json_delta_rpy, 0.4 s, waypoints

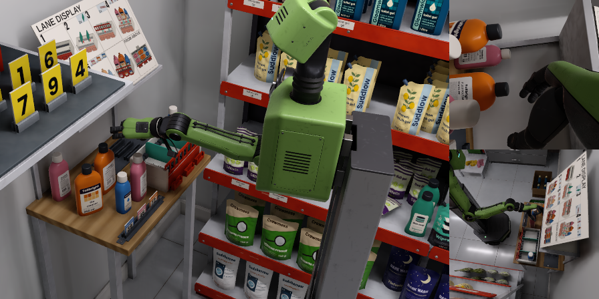R 592 -361 1083, 51 -59 -63, 85 45 26, 59, tips 15 10 124, 24 84 125, 6 85 125, -10 40 66. Base. Camera 57 1075 2125, 12 -81 -58, -98 -19 7

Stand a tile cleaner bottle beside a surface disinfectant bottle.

{"arm": {"position": {"x": 72.9, "y": 152.0, "z": -4.8}, "rotation": {"roll": 6.0, "pitch": 8.6, "yaw": 7.9}, "thumb": {"thumb_x": 0.1, "thumb_y": -0.2, "thumb_z": 0.0}, "index": {"index_x": 0.0, "index_y": 0.2, "index_z": 0.0}, "middle": {"middle_x": 0.0, "middle_y": 0.2, "middle_z": 0.0}, "ring": {"ring_x": 0.0, "ring_y": 0.0, "ring_z": -0.5}}, "base": {"forward": 0.1, "left": 0.0, "turn_left": 0.0}}
